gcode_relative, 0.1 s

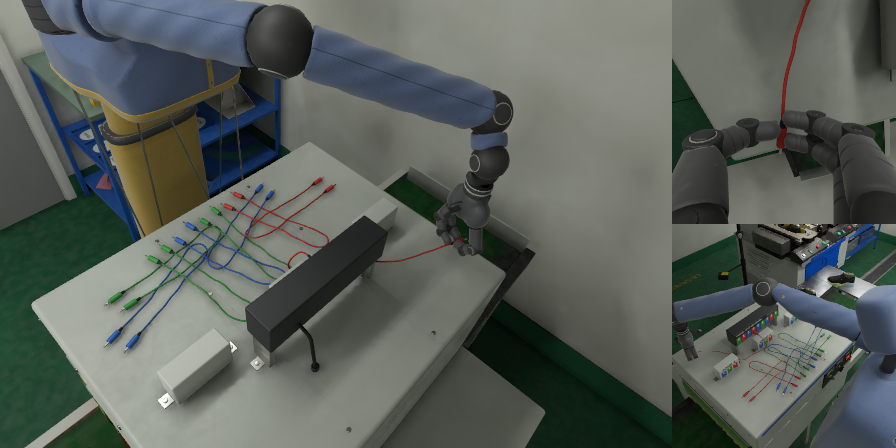R 965 172 57, 1 0 -100, -93 37 0, 3, tips 0 -16 159, 15 8 161, -15 11 161. Base. Camera 1172 -600 887, -40 54 -74, 74 67 9

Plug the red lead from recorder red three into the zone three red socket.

G91 G1 X-1.5 Y-1.4 Z24.0 A-0.2 B0.1 C-1.1 S0.0
